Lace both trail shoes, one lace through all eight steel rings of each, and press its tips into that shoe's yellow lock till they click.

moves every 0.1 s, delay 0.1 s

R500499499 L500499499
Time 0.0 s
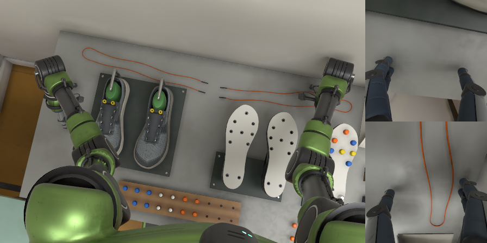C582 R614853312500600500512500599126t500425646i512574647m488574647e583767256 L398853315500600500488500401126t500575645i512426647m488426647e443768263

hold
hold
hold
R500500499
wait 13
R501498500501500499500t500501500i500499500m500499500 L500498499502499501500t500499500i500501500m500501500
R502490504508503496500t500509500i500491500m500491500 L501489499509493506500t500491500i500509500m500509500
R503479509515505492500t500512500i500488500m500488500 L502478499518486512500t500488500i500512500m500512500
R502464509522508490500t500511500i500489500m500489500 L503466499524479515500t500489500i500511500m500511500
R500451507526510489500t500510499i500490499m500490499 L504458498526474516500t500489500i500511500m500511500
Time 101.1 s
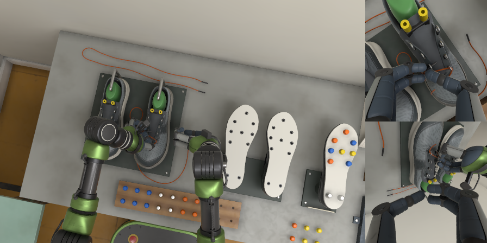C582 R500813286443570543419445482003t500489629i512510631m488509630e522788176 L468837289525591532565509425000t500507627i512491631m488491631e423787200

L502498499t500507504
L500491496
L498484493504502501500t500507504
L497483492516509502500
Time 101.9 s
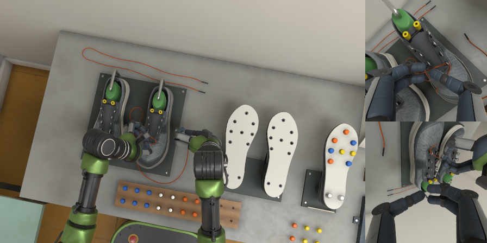C582 R500813286443570543419445482003t500489629i512510631m488509630e522788176 L467832287528578556548539422005t500513631i512491631m488491631e420791185

L502500497538531517500
L502500498536532519500
L501500498535533521500
L501500498533534524500
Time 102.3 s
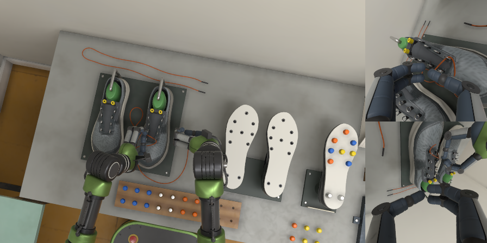C582 R500813286443570543419445482003t500489629i512510631m488509630e522788176 L468831287539555574509578438003t500511630i512491631m488491631e418793174

L501500498531534526500
L501499499529534528500
L502499499528533529500
L502498500526533531500
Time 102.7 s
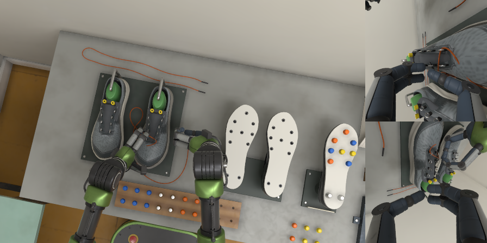C582 R500813286443570543419445482003t500489629i512510631m488509630e522788176 L469831287554543572463590475003t500511630i512491631m488491631e416794169

L502498499525532532500
L502498499524532533500
L502498499523532534500
L502497500523531535500
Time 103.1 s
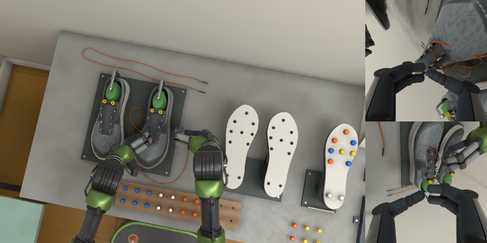C582 R500813286443570543419445482003t500489629i512510631m488509630e522788176 L470831287564546562431569520003t500511630i512491631m488491631e416794168

L502497500522530536500
L503497500521530537500
L503498500520529537500
L505500501517524533500
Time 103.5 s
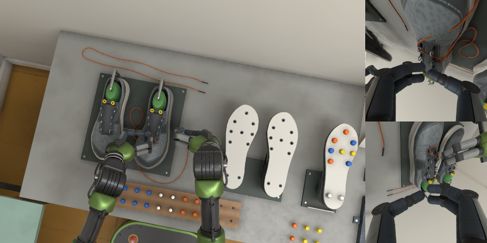C582 R500813286443570543419445482003t500489629i512510631m488509630e522788176 L470830287562560551424526560003t500511630i512491631m488491631e416794168

L506503502514519527500
L505503502509511517500
hold
hold
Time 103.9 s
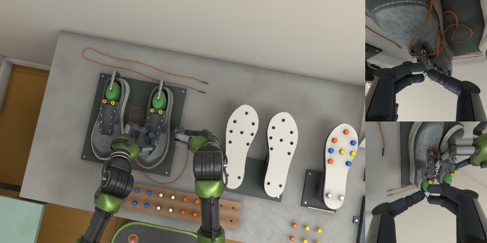C582 R500813286443570543419445482003t500489629i512510631m488509630e522788176 L472831288552570549436495577003t500511630i512491631m488491631e417794169

hold
L494493494499500499500
L489487490498498496500
L487487490492490486500
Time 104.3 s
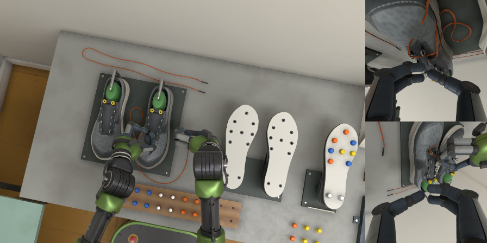C582 R500813286443570543419445482003t500489629i512510631m488509630e522788176 L471830287552570549436494577003t500511630i512491631m488491631e416794167

L489492493486481474500
L493498497480474466500
L495503499478471463500
L496504500476470463500
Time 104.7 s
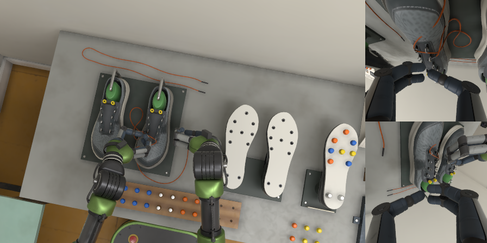C582 R500813286443570543419445482003t500489629i512510631m488509630e522788176 L468828285561561551424527559003t500511630i512491631m488491631e415794166

L497504500476470465500
L497504500475470466500
L497504499474469467500
L497504500473468468500
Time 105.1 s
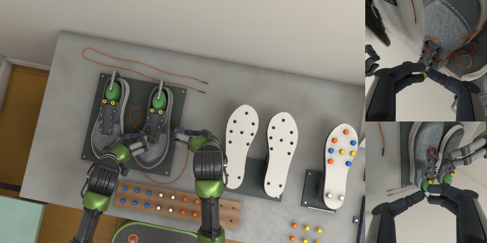C582 R500813286443570543419445482003t500489629i512510631m488509630e522788176 L467829285565548559431570518003t500511630i512491631m488491631e416794168

L497503500472468470500
L498503501470468472500
L497503501468469473500
L497503501467469474500
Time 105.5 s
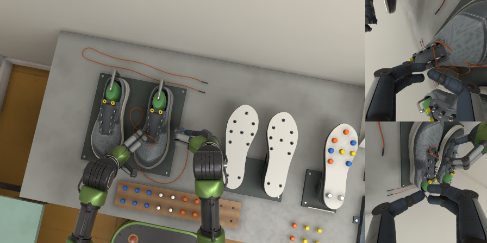C582 R500813286443570543419445482003t500489629i512510631m488509630e522788176 L466831286558547567464588470003t500511630i512491631m488491631e417793172

L497503501465469476500
L497502501463470479500
L498502502461471481500
L497502503459473484500
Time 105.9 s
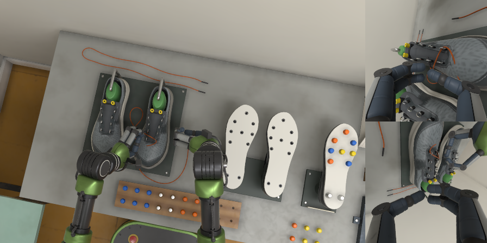C582 R500813286443570543419445482003t500489629i512510631m488509630e522788176 L465832287548559565507571430003t500511630i512491631m488491631e418792180

L497503503458475487500
L498504504462480491500
L501506504469485494500
L501505503480491496500
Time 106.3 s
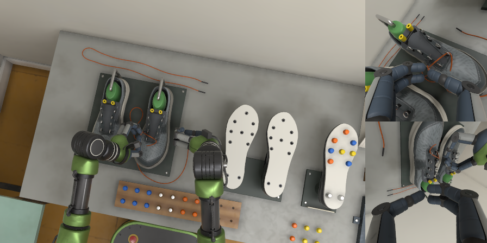C582 R500813286443570543419445482003t500489629i512510631m488509630e522788176 L464834288543578545538530412003t500511630i512491631m488491631e419789194

hold
hold
hold
hold
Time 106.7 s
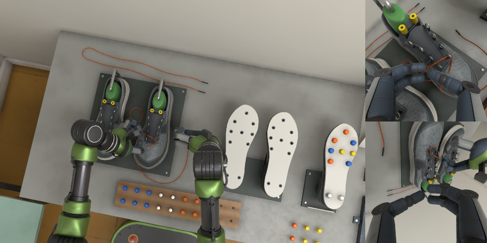C582 R500813286443570543419445482003t500489629i512510631m488509630e522788176 L464835288543582537544517412003t500511630i512491631m488491631e420788197

L501500499496495502500
L502501500492490504500
L503500500489485506500
L503500499488484506500
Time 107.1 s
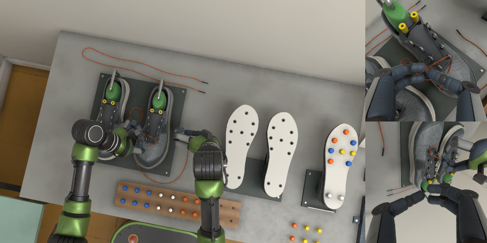C582 R500813286443570543419445482003t500489629i512510631m488509630e522788176 L464836288538585535549513414003t500511630i512491631m488491631e420787198

L503500499488483506500
L503500499488484506500
L503500499488484506500
L502501500488484506500
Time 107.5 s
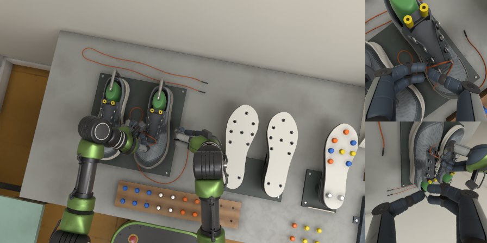C582 R500813286443570543419445482003t500489629i512510631m488509630e522788176 L465836288525592528565505424003t500511630i512491631m488491631e422786201

L502504501491487504500
L502508501494492503500
L502507500497496501500
L501503500t500495500i500504500m500504500
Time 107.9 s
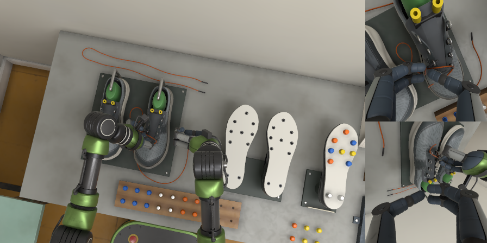C582 R500813286443570543419445482003t500489629i512510631m488509630e522788176 L465838288517596521575501433003t500511630i512491631m488491631e424785204

L501500499t500495500i500505500m500505500
L501499499t500495500i500505500m500505500
Lt500495500i500505500m500505500
L501499500t500495500i500500499m500505500
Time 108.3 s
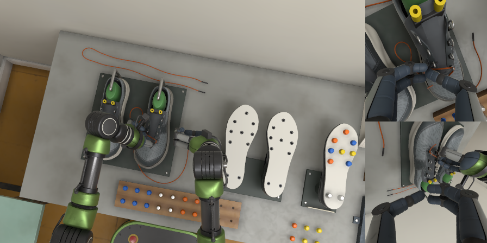C582 R500813286443570543419445482003t500489629i512510631m488509630e522788176 L466839288517596521575501434000t500506630i512494631m488495631e424785204

Lt500498499i500502499m500502499
Lt500496497i500505498m500504498
Lt500496497
Li500505498
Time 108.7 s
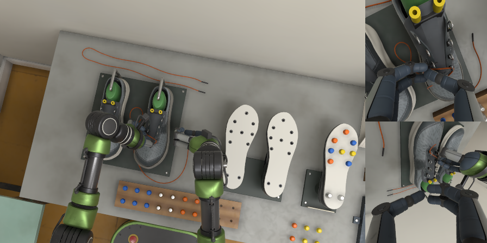C582 R500813286443570543419445482003t500489629i512510631m488509630e522788176 L466838289517596521575501434000t500504630i512495631m488496631e424785204

L500500499m500503498
L501500499501501501500
L501499499505503502500
L502499500510506504500
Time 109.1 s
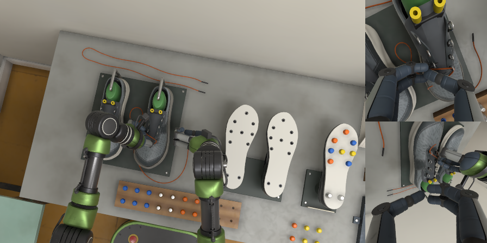C582 R500813286443570543419445482003t500489629i512510631m488509630e522788176 L466838289517596522575503433000t500504629i512495631m488497631e424785204

L503498500513509505500
L504498500514509504500
L504498499510506498500
L504499499505503492500t500498499m500502499
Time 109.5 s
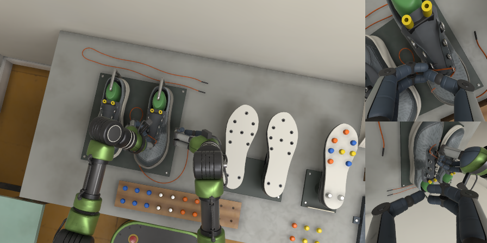C582 R500813286443570543419445482003t500489629i512510631m488509630e522788176 L467838289516592535568516428000t500504629i512495632m488497631e424787199

L503500499501501491500t500497499
Lt500498499i500503498
Lt500500499i500502498m500500499
Lt500504500i500498498m500497499
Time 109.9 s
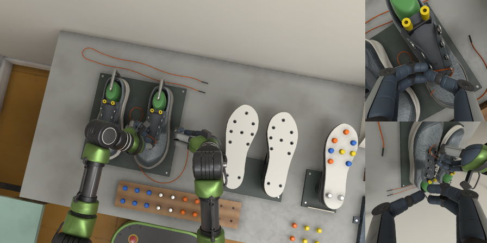C582 R499813286443570543419445482003t500489629i512510631m488509630e522788176 L467838289523591536568511427000t500504629i512495632m488496631e423787198

L502499499t500507501i500496499m500495500
Lt500507501i500496499m500495500
Lt500508502i500496500
Lt500508502i500498500
